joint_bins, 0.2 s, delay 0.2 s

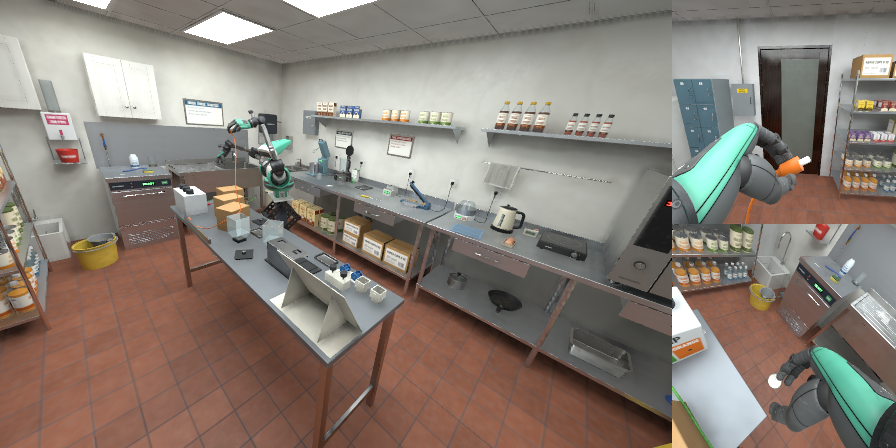R joints 145 65 -113 108 -91 97 -94, 467 -301 1194, -2 22 -97, 69 -70 -17, 31, tips 15 24 124, 24 70 125, 6 70 125, -10 40 66, -21 39 60. L joints 154 63 -76 84 -103 93 -116, 415 373 1557, 68 -31 -67, -67 -62 -39, 16, tips 15 -31 124, 23 -61 125, 6 -62 125, -10 -43 56, -22 -42 51. Torso joints 274. Base. Camera 552 2305 1679, -43 -82 -38, -90 43 9

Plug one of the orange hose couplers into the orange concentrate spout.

128 128 128 128 128 128 128 84 128 128 128 128 128 128 128 128 128 128 128 128 128 128 128 132 136 135 149 136 144 145 3 128 128 128 128 128 128 128 128 128 128 128 128 128 128 128 128 128 128 128
